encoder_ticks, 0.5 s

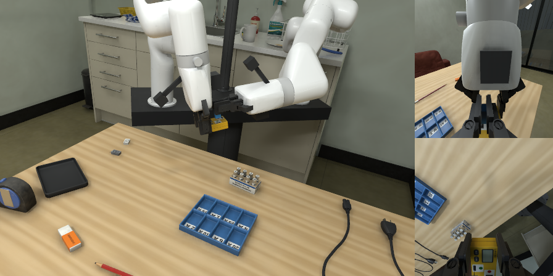R joints -44 25 51 107 -9 54 96, 609 -283 908, 4 20 -98, -100 -4 -5, 39. L joints 27 50 12 73 94 47 -126, 617 -236 953, 4 -98 -20, -100 -4 -5, 7. Camera 1259 -451 1225, -85 24 -48, 23 97 8
1551,2329,2623,3263,1942,2664,3145,39,2359,2615,2188,2877,3115,2584,617,7

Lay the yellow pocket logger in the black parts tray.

1551,2328,2623,3263,1942,2664,3144,29,2359,2621,2188,2872,3115,2584,615,0
